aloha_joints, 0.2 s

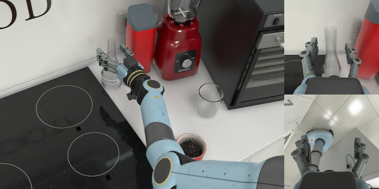R joints 29 0 84 0 -113 0, 516 -241 80, 0 0 -100, 0 -100 0, 104. L joints 18 36 56 -68 -27 103, 576 725 146, 70 71 -7, 71 -70 -5, 70. Torso joints 598. Camera -247 473 922, 65 11 -75, 23 -97 6
[0.306, 0.627, 0.980, -1.182, -0.469, 1.795, 0.67, 0.501, 0.000, 1.474, -0.001, -1.970, 0.000, 1.00, 0.598]

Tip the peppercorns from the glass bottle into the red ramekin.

[0.253, 0.636, 1.059, -1.115, -0.504, 1.746, 0.67, 0.500, 0.000, 1.477, 0.000, -1.971, 0.000, 1.00, 0.598]
